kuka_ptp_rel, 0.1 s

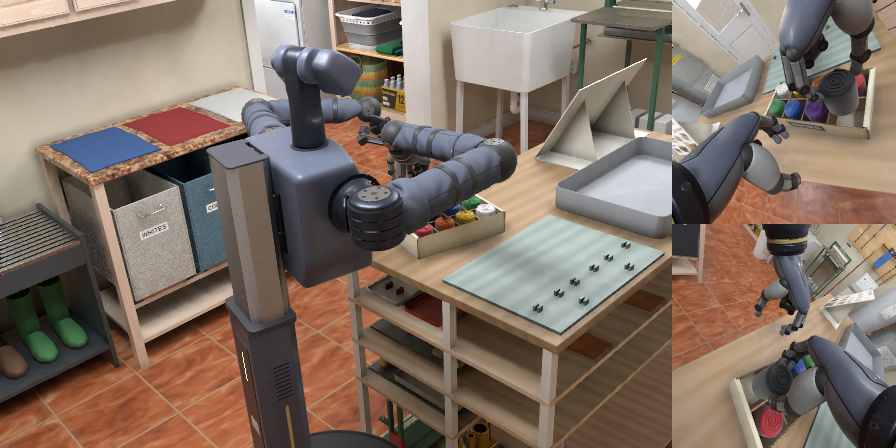R joints 92 -5 -92 99 56 -76 75, 420 203 157, 0 0 -100, 83 56 0, 46, tips 15 15 124, 24 77 126, 6 77 125, -10 42 56, -22 42 51. L joints 83 79 -86 110 102 -53 -24, 486 318 133, 0 0 -100, -66 75 0, 56, tips 15 -11 125, 24 -82 125, 6 -82 125, -10 -40 66, -21 -39 60. Torso joints 671. Base. Camera -542 -1297 973, 39 80 -45, 87 -48 -9

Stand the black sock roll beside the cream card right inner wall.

R: PTP_REL {A1 -1.01, A2 -0.23, A3 -0.96, A4 -0.11, A5 -1.24, A6 0.49, A7 0.54}
R: GRIP(31.9)
